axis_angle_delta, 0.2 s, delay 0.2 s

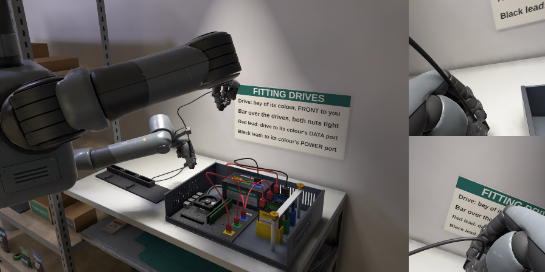R 673 118 352, 6 32 -95, 97 21 13, 1, tips 16 36 122, 24 54 124, 6 53 124, -14 42 57. L 602 221 110, 24 -21 -95, -68 -73 -2, 1, tips 17 -39 122, 24 -58 124, 6 -56 124, -13 -40 59. Base. Camera 9 -790 636, 51 79 -34, 83 -55 -3

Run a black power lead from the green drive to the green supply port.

right position: 6.4 -10.6 -3.6; rotation: 0.00 -0.18 0.98 3.8; gripper: 0.0; thumb: 0.7 4.3 -2.6; index: -0.2 -2.7 -1.5; middle: 0.0 -2.4 -1.7; ring: 0.0 0.0 0.0
left position: 0.0 -2.4 6.1; rotation: 0.13 -0.12 -0.98 14.2; gripper: 0.0; thumb: 0.8 -4.3 -2.8; index: -0.2 2.4 -1.2; middle: 0.0 2.3 -1.5; ring: 0.0 -0.1 -0.2
base: 0.0 0.0 0.0
